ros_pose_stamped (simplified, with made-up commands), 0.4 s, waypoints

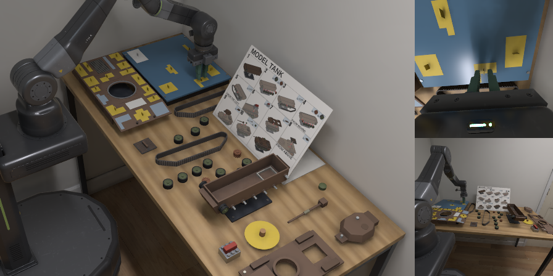R 691 -47 868, -1 0 -100, 100 -2 -1, 17. Base. Camera -302 -1422 2102, 44 58 -68, 82 -56 5
pose: {position: {x: 0.6910, y: -0.0471, z: 0.8679}, orientation: {x: -0.713, y: -0.701, z: 0.003, w: 0.001}}
gripper: {position: 0.0170}
base: {forward: 0.0000, left: 0.0000, turn_left: 0.000}

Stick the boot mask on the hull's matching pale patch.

pose: {position: {x: 0.6912, y: -0.0467, z: 0.8563}, orientation: {x: -0.713, y: -0.701, z: 0.002, w: 0.000}}
base: {forward: 0.0002, left: 0.0000, turn_left: 0.000}
